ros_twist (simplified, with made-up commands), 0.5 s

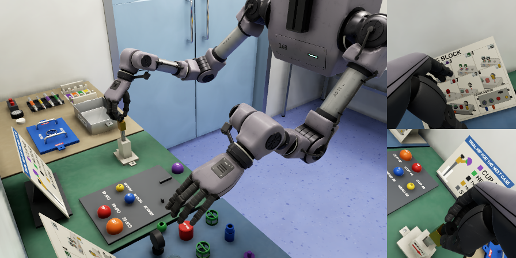R 546 -421 198, -1 0 -100, 95 32 -1, 22, tips 15 28 124, 22 64 125, 5 66 126, -12 43 56, -28 40 51. L 646 209 285, 31 -24 -92, -95 -17 -28, 96, tips 15 12 123, 26 -105 124, 5 -106 125, -16 -106 122, -40 -102 103. Base. Camera 964 691 819, -48 -71 -51, -82 57 -1

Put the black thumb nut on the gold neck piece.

right_twist: {linear: {x: 0.004, y: -0.001, z: 0.000}, angular: {x: 0.00, y: -0.01, z: -2.08}}
right_gripper: {position: 0.003}
right_thumb: {thumb_x: 0.001, thumb_y: 0.022, thumb_z: -0.006}
right_index: {index_x: -0.001, index_y: -0.010, index_z: -0.004}
right_middle: {middle_x: 0.000, middle_y: -0.011, middle_z: -0.004}
right_ring: {ring_x: 0.001, ring_y: -0.002, ring_z: -0.001}
right_little: {little_x: 0.000, little_y: -0.002, little_z: 0.001}
left_twist: {linear: {x: 0.000, y: 0.000, z: 0.000}, angular: {x: 0.00, y: 0.00, z: 0.00}}
left_gripper: {position: 0.096}
left_thumb: {thumb_x: 0.000, thumb_y: 0.000, thumb_z: 0.000}
left_index: {index_x: 0.000, index_y: 0.000, index_z: 0.000}
left_middle: {middle_x: 0.000, middle_y: 0.000, middle_z: 0.000}
left_ring: {ring_x: 0.000, ring_y: 0.000, ring_z: 0.000}
left_little: {little_x: 0.000, little_y: 0.000, little_z: 0.000}
cmd_vel: {linear: {x: 0.000, y: 0.000}, angular: {z: 0.000}}
